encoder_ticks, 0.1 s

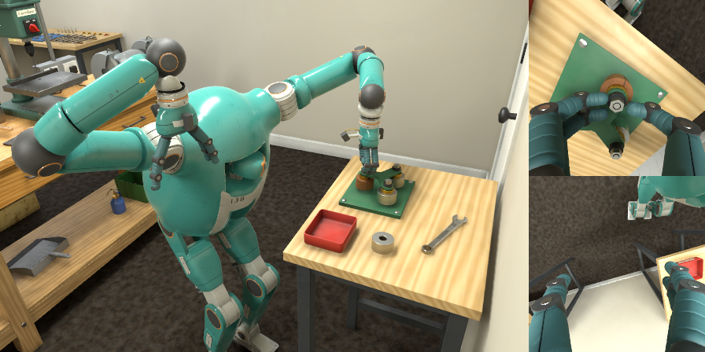R joints 169 103 -94 123 137 -115 -28, 280 -299 1161, 0 0 -100, 0 100 0, 126, tips 0 -75 146, 12 74 147, -12 74 147. L joints 110 97 -77 131 -75 85 -167, 378 287 935, -1 1 -100, -71 71 2, 21, tips 0 20 129, 12 -19 130, -12 -18 131. Torso joints 402. Base. Camera 957 -749 1591, -61 62 -50, 73 68 -5
3974,3221,977,3446,3605,739,1733,126,0,-75,146,12,74,147,-12,74,147,3304,3156,1172,3540,1196,3019,151,21,0,20,129,12,-19,130,-12,-18,131,402,0,0,2048

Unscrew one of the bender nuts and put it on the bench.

3974,3222,977,3446,3605,739,1734,126,0,-75,146,12,74,147,-12,74,147,3304,3156,1172,3540,1196,3019,154,15,0,15,129,12,-14,130,-12,-12,130,402,0,0,2048
